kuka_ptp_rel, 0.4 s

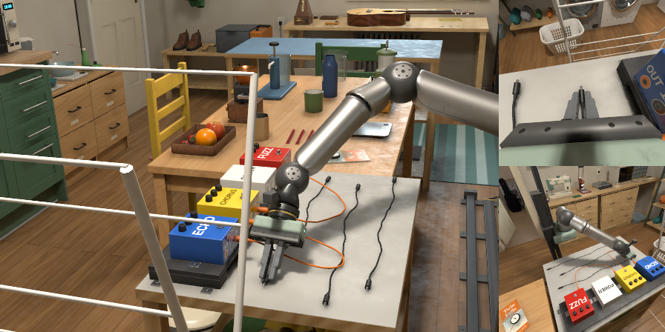R joints 103 70 53 83 -11 27 -69, 382 -586 17, 70 -7 -71, -9 -100 1, 11. Torso joints 487. Base. Camera 1487 -242 712, -88 -30 -36, -31 95 -4

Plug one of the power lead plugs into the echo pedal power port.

PTP_REL {A1 0.24, A2 -3.33, A3 -0.38, A4 2.35, A5 1.55, A6 -2.19, A7 3.33}
GRIP(0.0)
